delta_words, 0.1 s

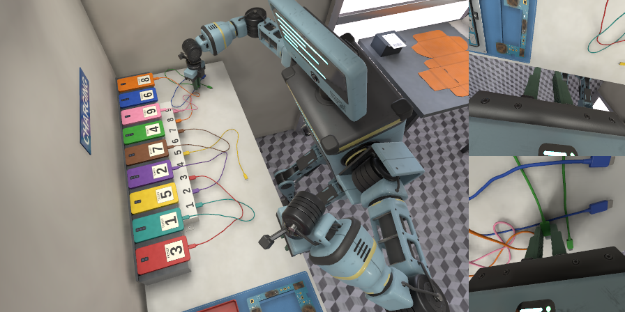R -186 982 1023, -1 100 -2, 47 2 88, 15. L 144 765 202, -1 100 -2, -27 2 96, 23. Base. Camera 1857, 0 85 53, 100 0 0

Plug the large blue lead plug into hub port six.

R left 25 down 6 away 10 tipaway 0 close 15 L right 0 B500500500
